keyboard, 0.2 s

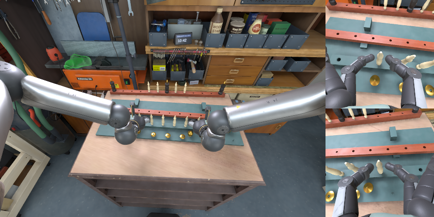R 181 562 421, 6 61 79, 100 0 -8, 24, tips 0 -22 145, 23 103 129, 0 19 146, -23 103 129. L -119 564 445, 4 62 79, 100 0 -5, 22, tips 0 21 145, 23 -103 129, 0 -19 146, -23 -103 129. Base. Head 3 48. Camera 646, 0 74 67, 100 0 0

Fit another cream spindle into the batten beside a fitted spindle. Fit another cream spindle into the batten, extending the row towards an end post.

R> x2 thumb 0 2 0 middle 0 -2 0 L> x1 thumb 0 -2 0
